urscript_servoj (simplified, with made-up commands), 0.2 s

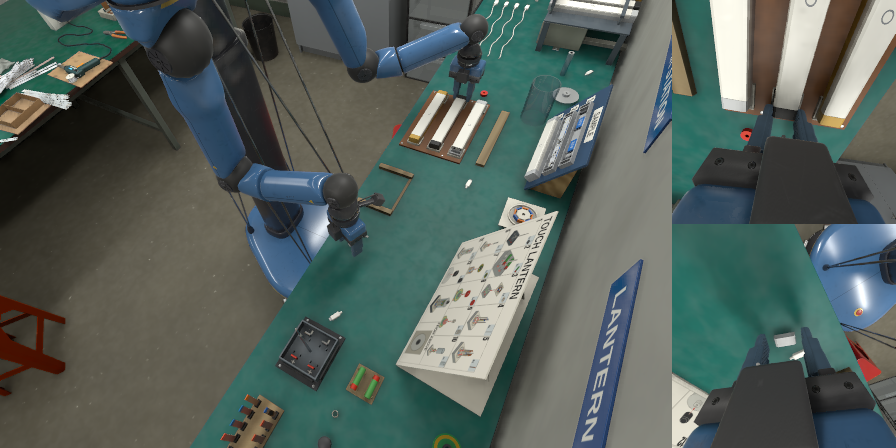R joints -3 -11 121 0 -110 117, 359 -203 37, 0 0 -100, -91 41 0, 48. L joints 35 10 97 0 -106 -125, 421 450 33, 1 0 -100, -100 0 -1, 32. Torso joints 599. Base. Camera 670 -611 908, -36 42 -83, 86 49 -12
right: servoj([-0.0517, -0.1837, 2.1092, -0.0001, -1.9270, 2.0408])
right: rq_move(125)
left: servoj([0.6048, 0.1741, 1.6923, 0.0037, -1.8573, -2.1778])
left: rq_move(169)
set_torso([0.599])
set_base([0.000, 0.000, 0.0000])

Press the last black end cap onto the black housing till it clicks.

right: servoj([-0.0585, -0.1767, 2.1077, -0.0025, -1.9350, 2.0467])
left: servoj([0.6028, 0.1678, 1.6516, 0.0001, -1.8250, -2.1772])
left: rq_move(191)
set_torso([0.598])
set_base([0.000, 0.000, 0.0001])
